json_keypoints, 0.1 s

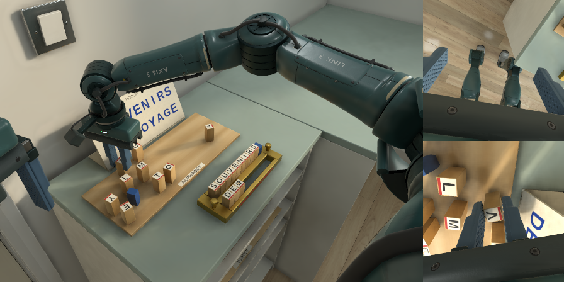R 598 -225 51, -1 0 -100, 100 5 -1, 23. L 471 94 283, 0 0 -100, 0 -100 0, 110. Base. Camera 226 162 558, 27 -70 -66, -92 -39 3
{"right": {"points": [598.6, -224.8, 171.0, 576.2, -226.1, 51.2, 619.0, -223.9, 50.8]}, "left": {"points": [471.3, 94.2, 403.5, 471.3, 29.2, 283.5, 471.2, 159.2, 283.5]}, "base": [0.0, 0.0, 0.000]}

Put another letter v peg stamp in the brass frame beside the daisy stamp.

{"right": {"points": [598.6, -224.9, 171.1, 580.7, -226.1, 51.3, 614.4, -224.4, 51.0]}}
